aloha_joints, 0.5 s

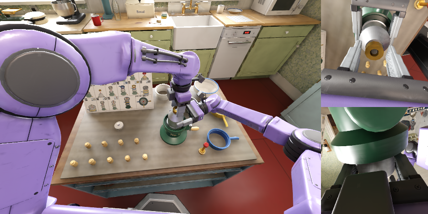R joints 76 41 82 79 146 86 -132, 479 -45 152, -39 91 -12, -92 -40 0, 72. L joints 145 -15 35 82 10 -73 172, 480 -47 219, 0 0 -100, -94 -33 0, 50. Torso joints 660. Base. Camera 127 4 642, 65 4 -76, 6 -100 0
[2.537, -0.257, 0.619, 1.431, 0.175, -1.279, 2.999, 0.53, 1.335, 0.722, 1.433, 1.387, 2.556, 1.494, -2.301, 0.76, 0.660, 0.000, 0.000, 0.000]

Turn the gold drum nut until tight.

[2.537, -0.257, 0.618, 1.430, 0.177, -1.279, 3.006, 0.24, 1.335, 0.722, 1.433, 1.386, 2.555, 1.495, -2.302, 0.66, 0.660, 0.000, 0.000, 0.000]
